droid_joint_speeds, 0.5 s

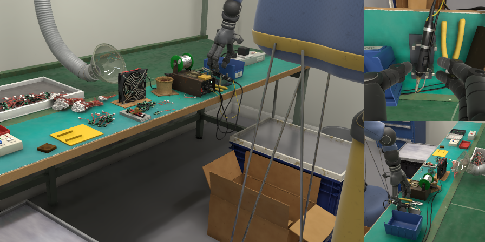R joints 87 57 -120 83 -50 -3 26, 807 -564 90, 17 -1 -99, -2 100 -1, 47, tips 0 -35 176, 15 34 178, -15 34 178. Torso joints 850. Camera -360 928 574, 63 -68 -37, -72 -69 4

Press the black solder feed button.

[0.05, -0.14, 0.00, -0.14, -0.31, 0.26, 0.07, 0.69, 0.000, 0.000, 0.000, 0.000, 0.000, 0.000, 0.000, 0.000, 0.000, 0.000]
